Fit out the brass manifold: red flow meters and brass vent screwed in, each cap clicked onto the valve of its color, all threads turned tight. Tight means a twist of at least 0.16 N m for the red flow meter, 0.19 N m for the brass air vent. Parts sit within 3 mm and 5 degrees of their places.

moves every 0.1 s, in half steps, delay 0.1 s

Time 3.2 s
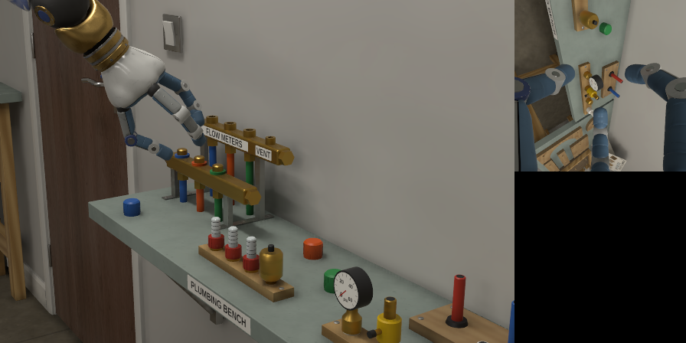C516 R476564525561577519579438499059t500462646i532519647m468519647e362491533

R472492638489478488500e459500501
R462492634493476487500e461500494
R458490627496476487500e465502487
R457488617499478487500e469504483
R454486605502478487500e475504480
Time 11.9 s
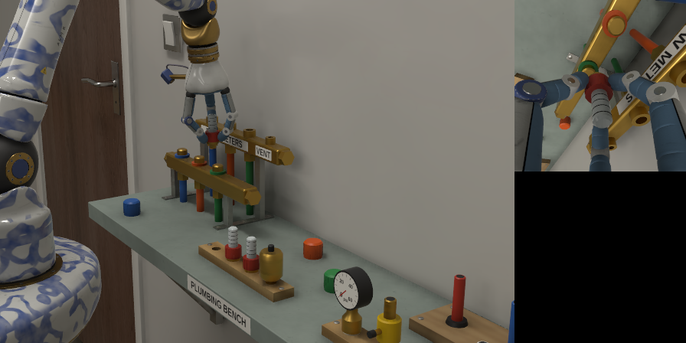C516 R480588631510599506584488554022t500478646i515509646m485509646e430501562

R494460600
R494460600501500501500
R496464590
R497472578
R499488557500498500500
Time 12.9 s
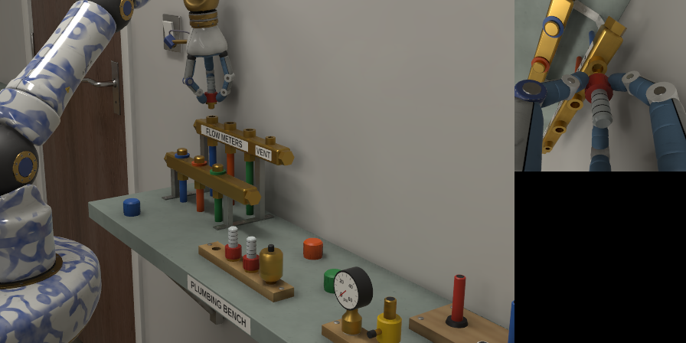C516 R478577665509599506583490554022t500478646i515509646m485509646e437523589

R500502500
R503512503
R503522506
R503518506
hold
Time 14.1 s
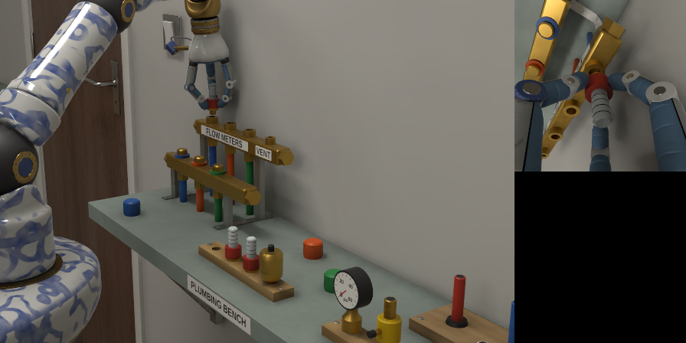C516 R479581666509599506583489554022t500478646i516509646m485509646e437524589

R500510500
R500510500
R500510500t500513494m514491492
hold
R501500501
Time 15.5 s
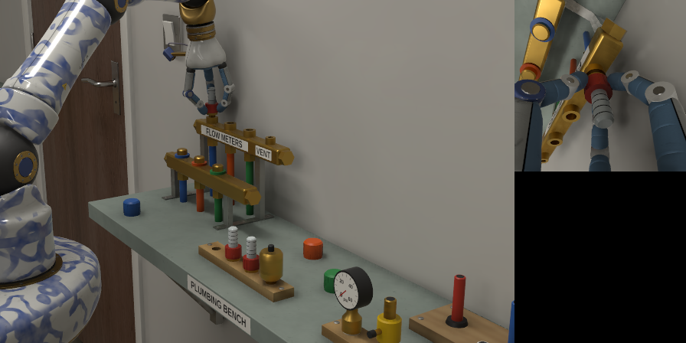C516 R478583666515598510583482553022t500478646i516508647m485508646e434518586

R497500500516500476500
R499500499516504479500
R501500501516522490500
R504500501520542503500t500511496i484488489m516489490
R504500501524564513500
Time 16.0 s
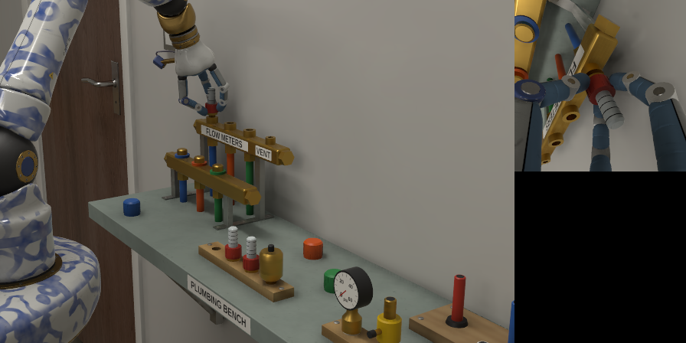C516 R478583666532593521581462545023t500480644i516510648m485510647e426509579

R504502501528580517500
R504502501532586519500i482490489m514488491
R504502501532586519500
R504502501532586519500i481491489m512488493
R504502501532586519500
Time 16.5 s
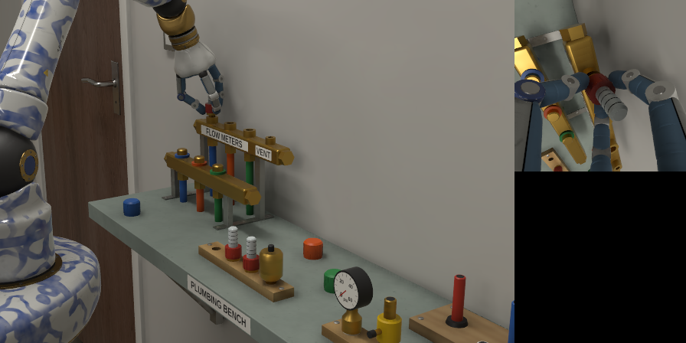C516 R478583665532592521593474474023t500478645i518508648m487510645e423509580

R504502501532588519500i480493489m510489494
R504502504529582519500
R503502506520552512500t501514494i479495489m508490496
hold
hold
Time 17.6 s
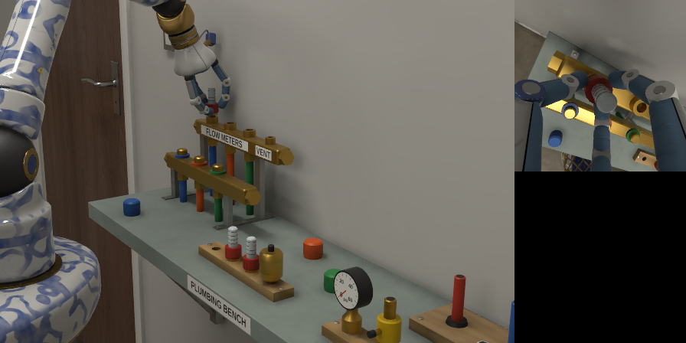C516 R478582665533592521559497419026t500477646i518508647m484512645e419510582

R501502504479438484500t500497500i502501500m500499500
R500502503471412478500t500497500i503501500m499500500
R501500501465398475500t500499500
R501500501462394475500m501500499
R499500501464396477500t500501500
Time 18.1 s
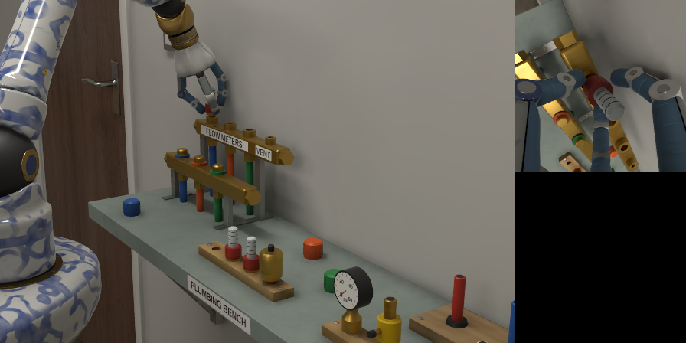C516 R478583666533592521594469487031t500474646i521509647m482512645e423509580

R500498500465398475500
R500498500464396474500i501501500m499500500
R500500500464396474500
R500500500462398475500
R501498499462398475500
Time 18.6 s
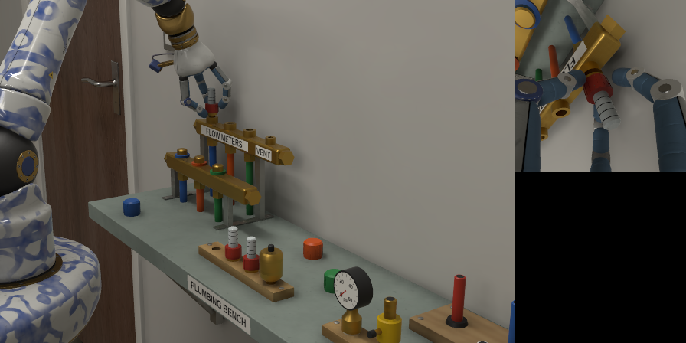C516 R478583666533592522561462569032t500474646i522510647m482512644e426509578

R500500500465396475500
R500500500465396475500i502502500m499501501
R500498500464398474500t500499500i502503499m497501501
R500500500464398474500i501503499m496501502
R500500500462396475500
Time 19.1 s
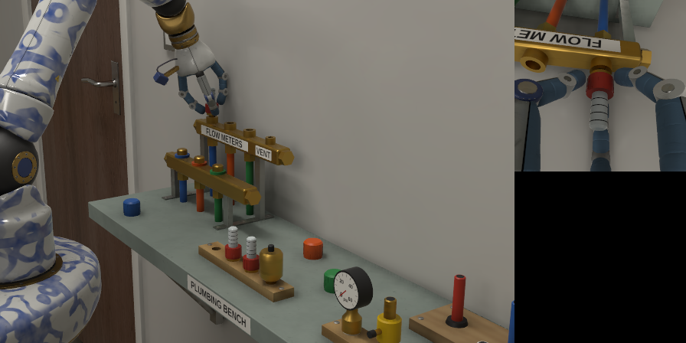C516 R478583666533592522470488595035t500474646i524512647m480513645e431509576

R500500500462396475500
R500500500464398474500
R500500500464398474500m499500500e523506492
R500500500464396474500
R500500500464396474500
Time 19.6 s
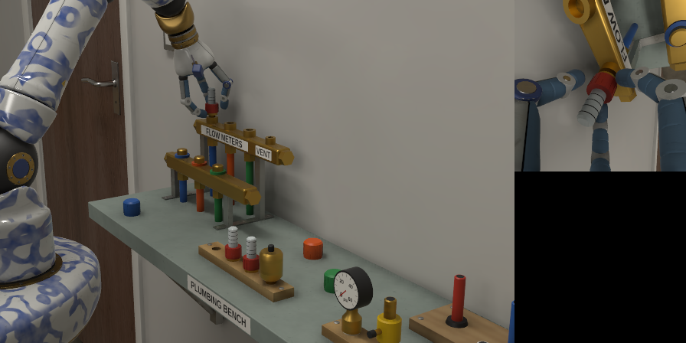C516 R478583666533592521408527528037t500473646i524513647m477513646e436511575

R499500499462398475500
R500498500462398475500
R501500501465396475500
R500500500466404477500
R500500500478438485500t500499500
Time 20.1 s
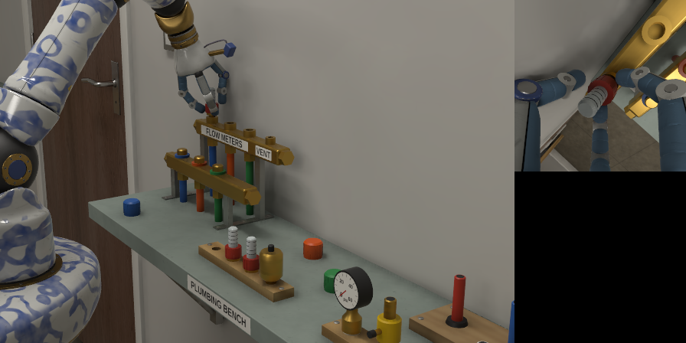C516 R478583666533592521435538434037t500474646i524513647m477513646e441512574

hold
hold
hold
R500502500500502500500t500502500i498499500m502499500
R500504500501504501500t500505500i496498500m504498500
R500504500501506501500i496498500m504498500
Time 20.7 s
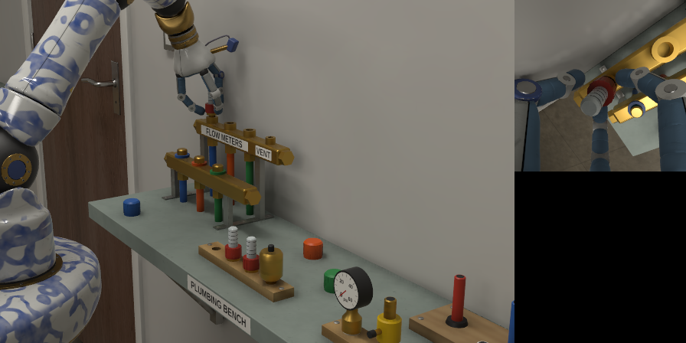C516 R478583666533592521449536422036t500474646i523513647m478513646e442513573

R501502499504510501500t500505500i496498500m504498500
R500500500508522506500t500505500i496498500m500501500
R501498499514538509500t500504500i496498500m499500500
R500500500522564515500i499500500
R500500500531588520500t500503498i493497497m508495497
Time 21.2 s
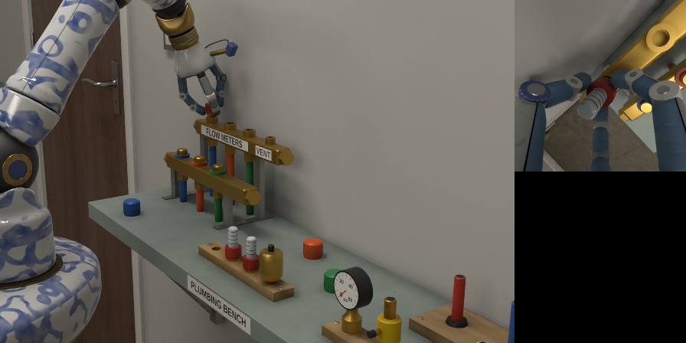C516 R478583666533592521431539438027t500481647i519510647m479512647e441512574

R499500501535598525500t500508496i488494494m513492494
R499500501536602526500t500512494i481492490m517490491
R499498501536602526500m515491492
R499498501538602525500i481497492
R499498501538602525500i480499492m514490492
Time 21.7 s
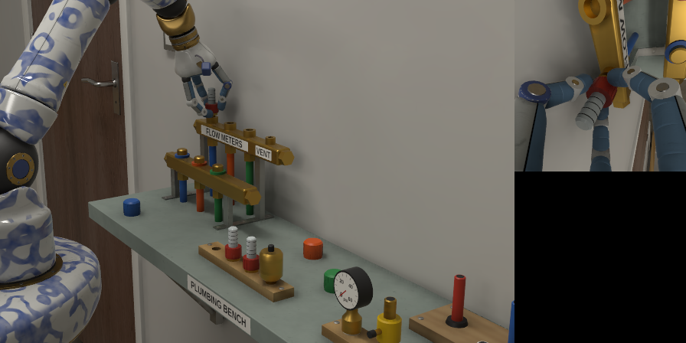C516 R478584665532592520408526529023t500483645i520505645m483511646e437511575

R499498504538602525500i479501493
R500498506538602525500t500509496i479502493m514488492
R500498506538602525500
R501500507538602525500i478503492m515488490
R501500507539604523500
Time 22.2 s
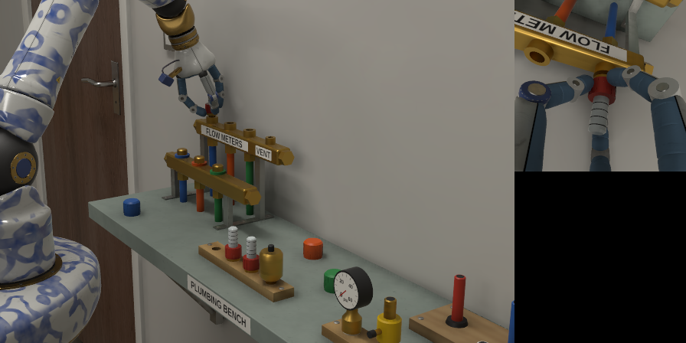C516 R478583665532593520470490595023t500484644i520505646m482511647e432510576

R503500509539602523500
R503500509539602523500t500507498i477502492m517489490
R506502509539602523500
R507502507539604523500
R508504506539602523500i481498491m519491489e491500506
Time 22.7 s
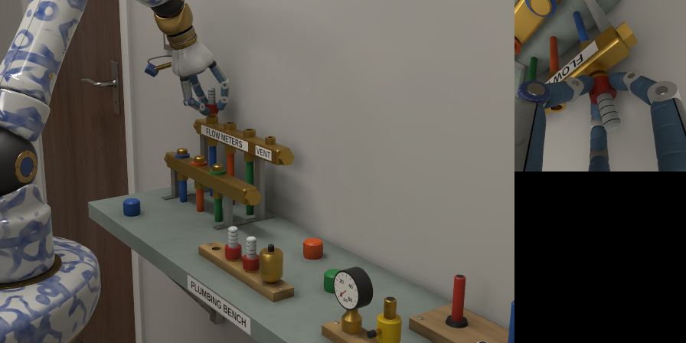C516 R477583665532592521561463570022t500484644i517510647m480509647e427509578

R508504506538602525500
R510506504538604525500i481496490m518493490
R508506503536604523500
R508506503538602522500
R508506503538602522500m515493494
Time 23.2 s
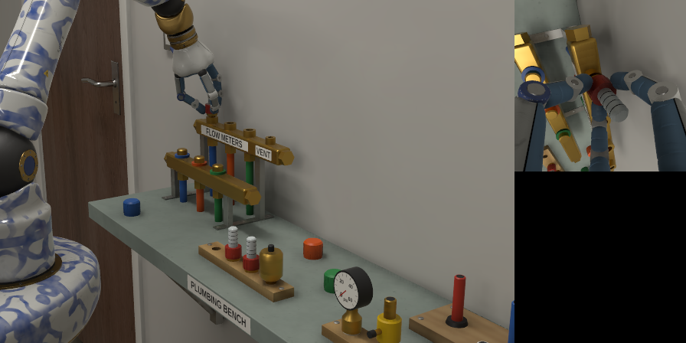C516 R477583666532592520594472478023t500482645i518511647m482509644e423510580

R507506502538604525500
R506506503535596522500i480495489m513494496
R506506503524562513500
Rt500512494i481495490m513494496
R506506503503504500500
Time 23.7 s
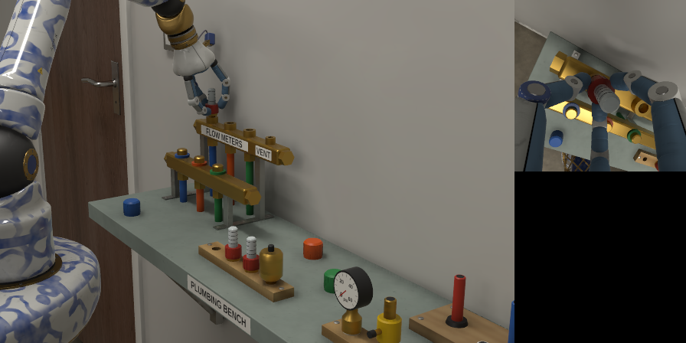C516 R477583666533592521554500416023t500481647i517510646m483509643e418510582

hold
Rt500509496i486496493m510496497
R504504501501498499500t500503499i495498498m504498499
R504502501500494497500t500499500i501500500m500500501
R504502501494482494500t500499500i501501500m499500501
R503502503489466491500t500498500i501501500m499501501
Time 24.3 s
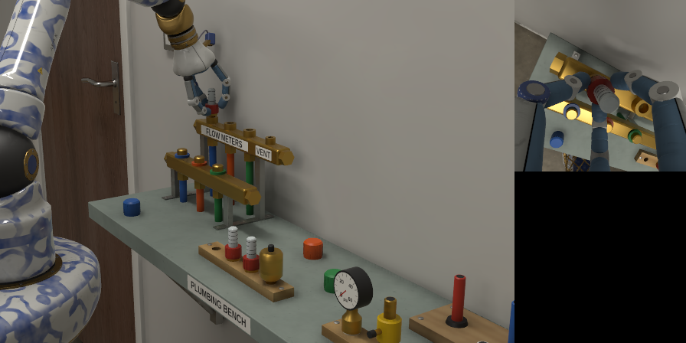C516 R478583666533592521556499417026t500479647i518511647m481510644e418510582

R503502503479436484500t500498500i502501500m499501500
R503502500469410477500t500496500i503502500m498502500
R503500500464398474500m499502499
R500498500462396475500i502501500
R500498500464396477500t500498500i502501500m498502501
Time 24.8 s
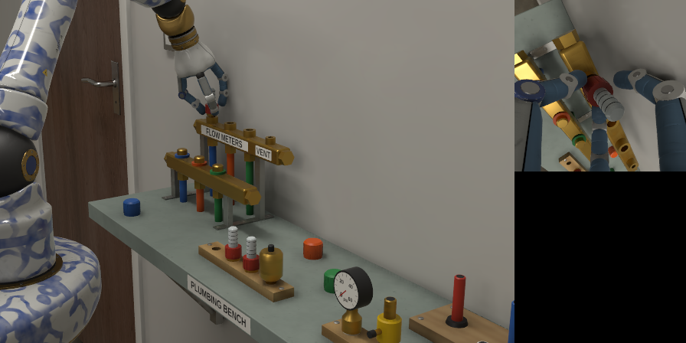C516 R478583666533592521594469486034t500475647i521513647m478511644e423509580

R500500500465396475500m498502502
R500500500464396474500i502500500m500501502
R500500500464398474500i501500500
R501500499462398475500
R501500499462396475500
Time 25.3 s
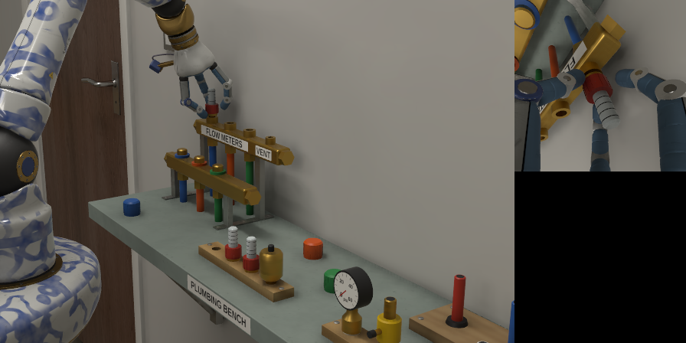C516 R478583666533592522562462569037t500473647i523513647m478513646e426509578

R500500500464396474500
R499500501465396475500m499500501
R500498500462398475500
R500498500462396475500
R500500500464396474500m499501500
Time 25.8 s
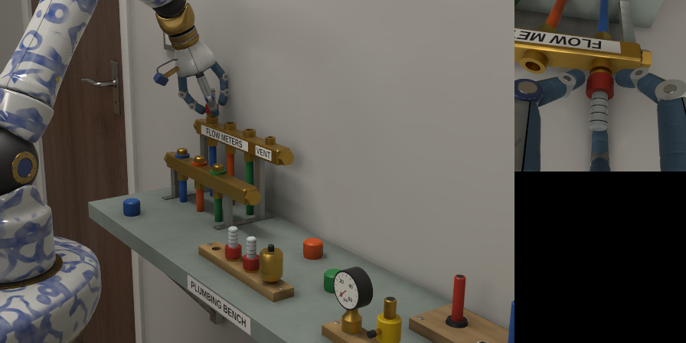C516 R478583666533592521470489595037t500473647i523513647m477513647e431510577

R500500500464396474500
R500500500464398474500
R500500500462398475500
R500500500462396475500
R500500500465396475500e526506492
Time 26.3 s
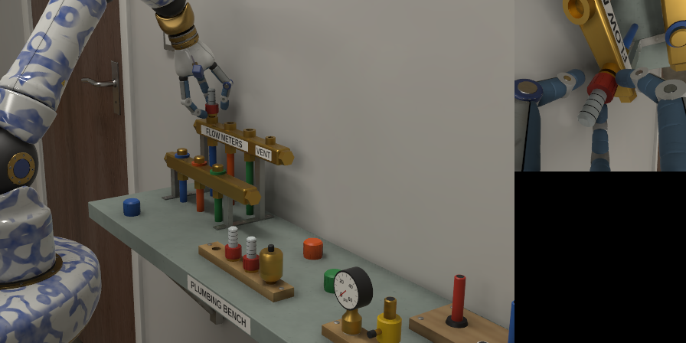C516 R478583666533592521406529518038t500473647i523514647m477513646e436511575

R500500500465398475500
R500500497464398474500
R500500500464396474500
R500500500466404477500
R500498500478438485500
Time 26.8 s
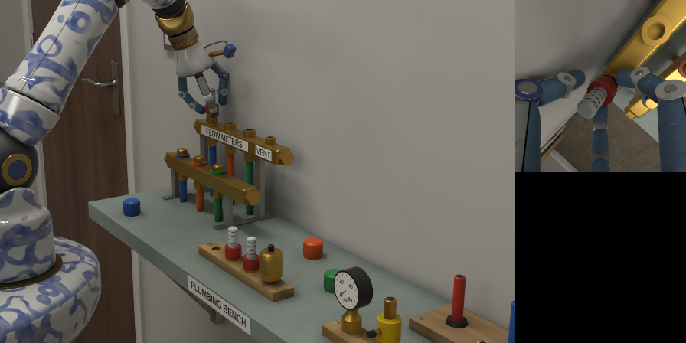C516 R478583666533592521435538434038t500473647i523514647m477513646e441512574

hold
hold
hold
R500502500t500506500i495497500m504498500
R500504500501504501500
R500504500501506501500t500506500m504498500
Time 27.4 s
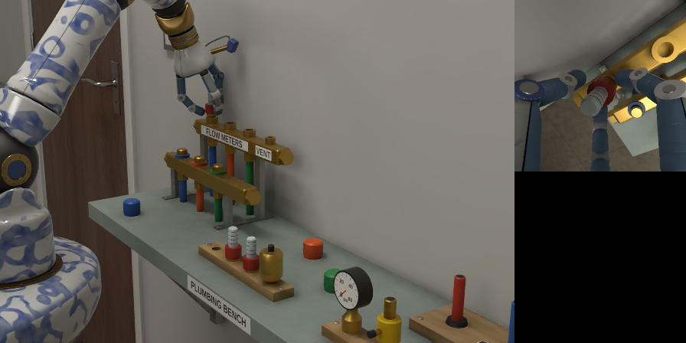C516 R478583666533592521449536422033t500476647i521512647m478513647e442513573

R500502500504510501500t500506500i495497500m504498500
R500500500508522506500t500506500i499499500m499500500
R500500500513538510500t500502499i498499499m501499499
R500502500522564515500t500505497i492496496m507495497
R500500500531588520500t500509495i486494494m512493495
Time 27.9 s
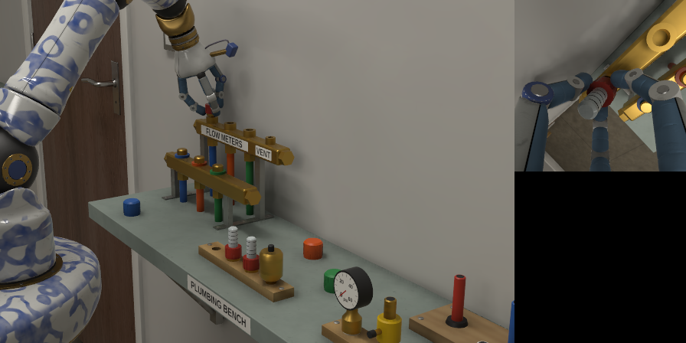C516 R478584666533592521431538438026t500482647i520510647m480512646e441513574

R499498499535600525500t500508496i487496495m510494496
R499498501538602525500t500509496i486497494m510494495
R499500501538602525500t500510495i484496493m512493494
R500500503538602525500t500512495i482497493m513492494
R499500504538602525500t500513494i481497493m514491492
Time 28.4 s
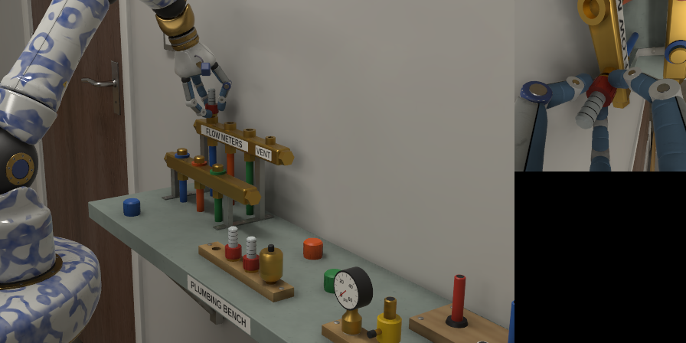C516 R478584665533592520408526529023t500483646i519507645m482511646e437511575

R499500504538602525500i480498493m514490492
R500502506538602525500
R501502507538602525500i479499493m515489491
R501502507538602525500
R501502507539602523500
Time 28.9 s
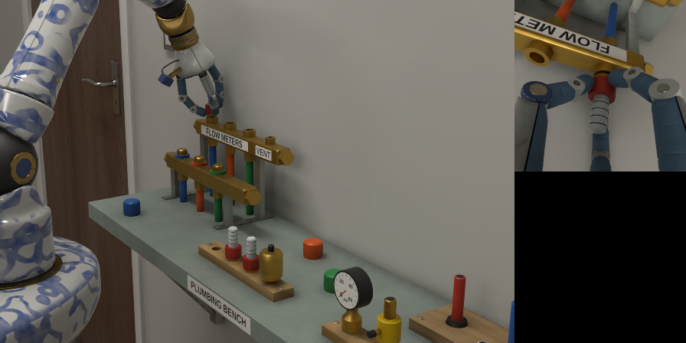C516 R478584665532593520470490595023t500484645i520507646m482511647e432510576

R503502509539602523500t500510496i478499491
R504502510539602523500
R504502510539602523500t500509497m516488490
R506504509539604523500
R508506509539602523500
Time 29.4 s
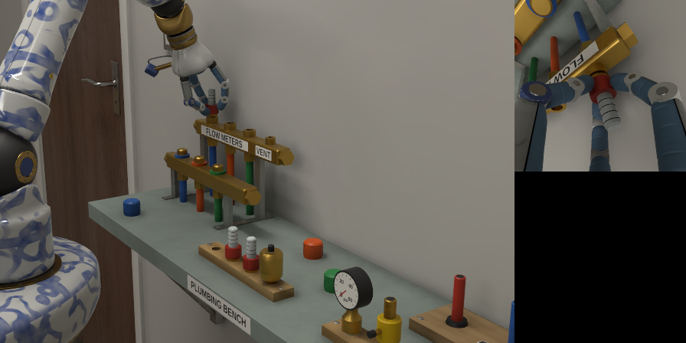C516 R477583665532593520561463570022t500484645i516511647m481510647e427509578

R510506507539602523500i482493491m518490490
R510506504539604523500e489500505
R510508504536604523500i482492490m517492491
R508508503536602523500
R508508503538602522500i480494490m514493494
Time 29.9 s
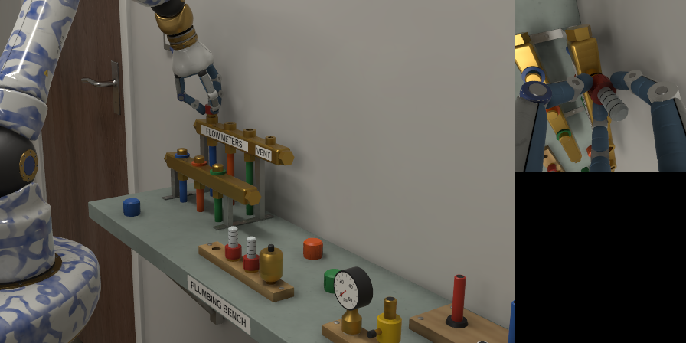C516 R477583666532592520594472478022t500482646i518510647m483510644e423509580

R508506503539602523500
R507506504535596522500t501513494m511493496
R507508504522562515500
R506508503510524504500
hold
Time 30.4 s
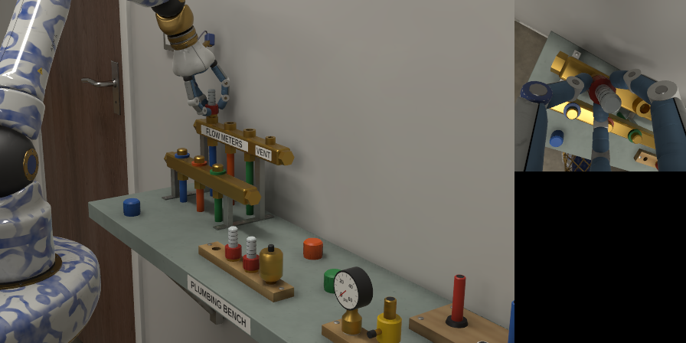C516 R477583666532592520554500416023t500482647i518509647m483510643e418510582

R507506502t501513494i478495489m511492497
Rt501510496i484495493m509494498
R507504502501496499500t500503499i494499498m503498500
R506502500500494497500t500499500i501500500m500501500
R506502503494482494500t500499500i502501500
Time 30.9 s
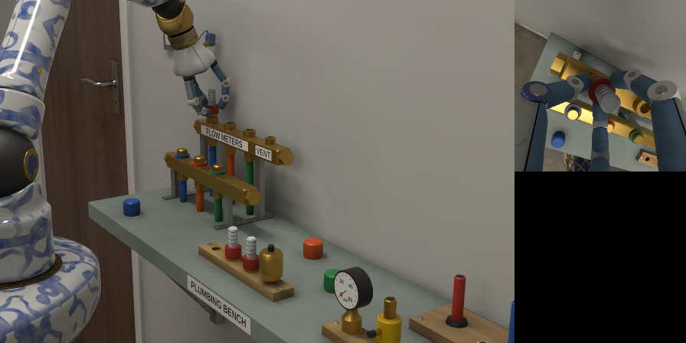C516 R477583666533592521555500416024t500481647i519509647m482510644e418510582

R504502501489466491500t500499500i502501500m499502500
R504504501479436484500t500498500i502501500m499502500
R504504501469410477500t500493500i505503500m496504501
R503500500465398475500t500492499m493505502
R501498499465396475500i502502499m493504502
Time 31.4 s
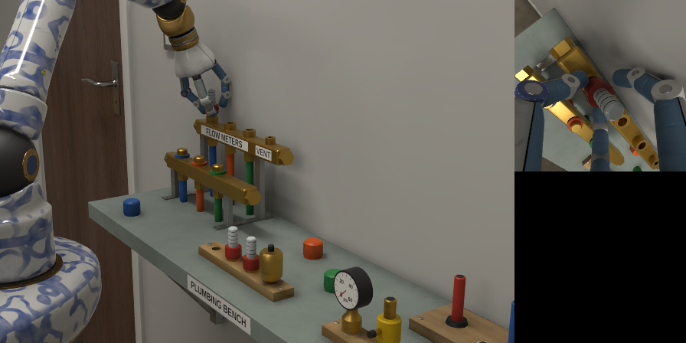C516 R478584666533592521588478457034t500476647i523512647m478513644e421510581

R500498500464396474500t500498499i501502499m497502501
R500500500464396474500t500501500m500499501
R500500500464398474500m502498501
R500500500464398474500m503498500
R499500499462398475500m502498500
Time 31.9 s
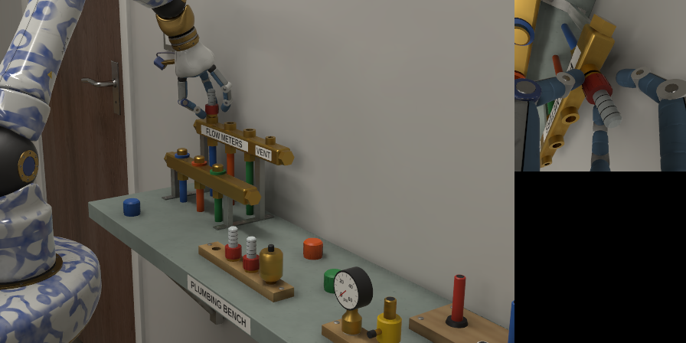C516 R478583666533592522575460553040t500473647i524514646m475515646e425509579

R500500500462398475500
R500500500464396477500
R500498500464396477500
R501498499464396474500
R500500500464398474500m500502500
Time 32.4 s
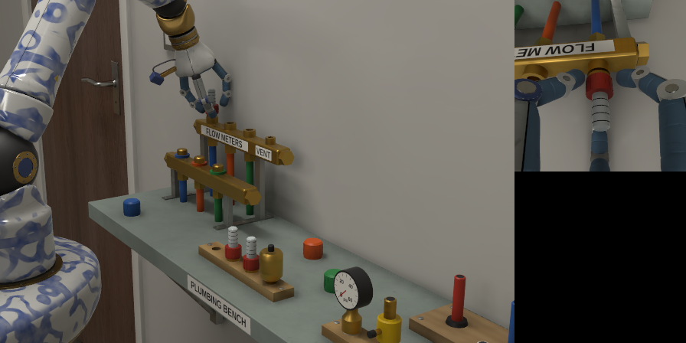C516 R478583666532592521479485597038t500473647i524514646m477512646e431510577

R500500500464398474500m500502501
R500500500464398474500
R500500500462396475500
R500500500462398475500
R500500500465398475500e526506492
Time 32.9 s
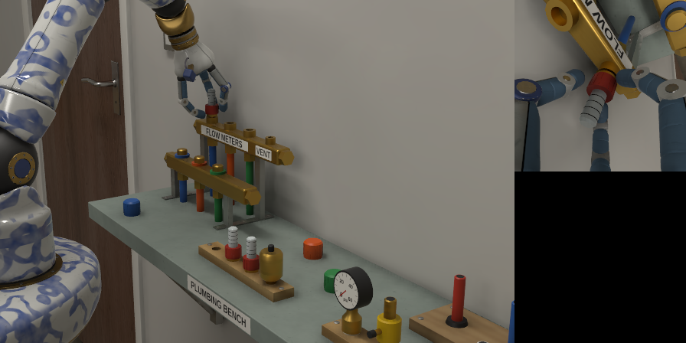C516 R478583666533592521410523538039t500473647i524514646m477514647e435511575

R500500500465396475500
R501500499464396474500
R500500500464398474500
R497500500462398475500
R500498500466404477500
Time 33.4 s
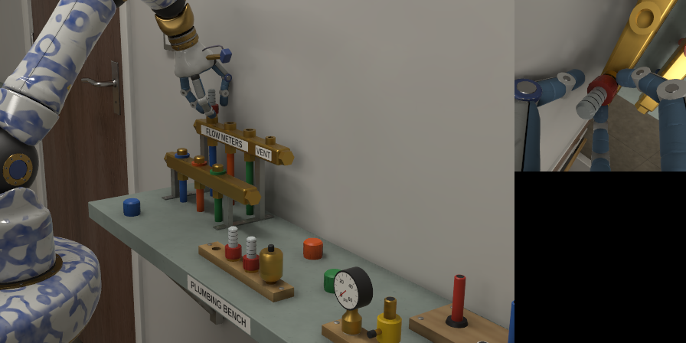C516 R478583666533592521422539451038t500473647i524514646m477514647e440512574

R501500501478438485500
R500500500492476494500
hold
hold
R501502499501502501500t500503500i498499500m503498499
